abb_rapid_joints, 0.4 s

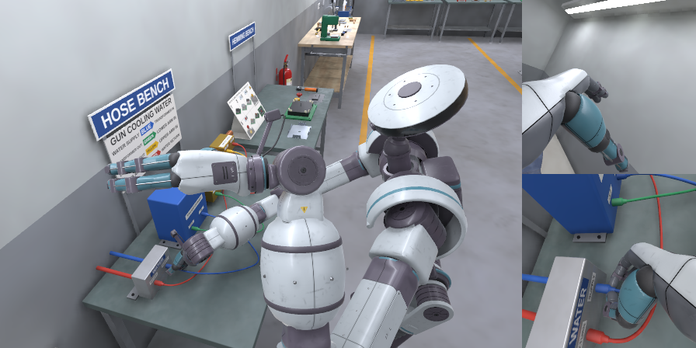R joints 75 -4 -67 67 15 -93 173, 839 199 44, 65 36 -66, -4 -86 -51, 0, tips 22 47 133, 27 74 134, 8 56 80. L joints 72 65 8 130 33 -92 94, 566 493 756, 95 -16 -28, -27 -87 -41, 119, tips 21 14 152, 30 -130 154, 6 -130 154. Torso joints 508. Base. Camera 255 886 1058, 23 -79 -57, -97 -26 -4
T_ROB_R: MoveAbsJ [74.7,-3.7,-66.7,67.4,15.2,-93.3,173.2], vmax, fine, tool0;
T_ROB_R: g_MoveTo 0.0;
T_ROB_R: Set_thumb [22.0,46.7,132.8];
T_ROB_R: Set_index [26.9,73.7,134.2];
T_ROB_R: Set_middle [8.5,56.0,79.8];
T_ROB_L: MoveAbsJ [71.7,64.6,8.0,129.8,33.4,-92.2,93.7], vmax, fine, tool0;
T_ROB_L: g_MoveTo 119.0;
T_ROB_L: Set_thumb [21.4,13.5,151.9];
T_ROB_L: Set_index [29.9,-129.6,153.6];
T_ROB_L: Set_middle [5.8,-130.1,154.5];
Set_torso [507.7];
Set_base [0.0,0.0,0.0];

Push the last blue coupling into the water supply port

T_ROB_R: MoveAbsJ [75.3,-4.0,-66.5,66.1,15.3,-92.4,172.3], vmax, fine, tool0;
T_ROB_R: g_MoveTo 12.6;
T_ROB_R: Set_thumb [24.6,33.6,134.1];
T_ROB_R: Set_index [25.6,82.8,135.4];
T_ROB_R: Set_middle [8.5,53.6,92.5];
T_ROB_L: MoveAbsJ [71.4,64.5,8.0,129.8,33.3,-92.1,93.6], vmax, fine, tool0;
Set_base [0.3,0.0,0.0];
